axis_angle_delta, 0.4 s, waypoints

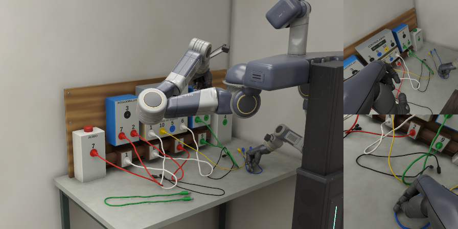R 376 -212 11, -7 33 -94, 98 20 0, 0, tips 9 56 118, 20 34 118, 6 47 68, -10 41 58, -22 41 52. L 340 108 429, -11 -32 -94, -91 41 -3, 13, tips 17 -27 106, 17 -67 108, 6 -43 74, -10 -40 66, -21 -39 60. Base. Camera -814 1216 769, 76 -60 -26, -62 -78 1

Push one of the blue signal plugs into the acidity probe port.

right position: -1.1 4.2 0.0; rotation: 0.99 0.10 -0.09 0.1; gripper: 0.0; thumb: 1.0 1.9 -1.0; index: 0.4 -1.6 -1.2; middle: 0.0 0.0 -0.3; ring: -0.1 0.1 -0.2; little: 0.0 0.0 -0.1
left position: 0.0 0.0 0.0; rotation: -0.67 0.74 0.08 0.1; gripper: 1.3; thumb: -0.1 0.0 0.0; index: 0.0 0.0 0.0; middle: 0.0 -0.1 -0.1; ring: 0.0 0.0 0.0; little: 0.0 0.0 0.0
base: 0.0 0.0 0.0
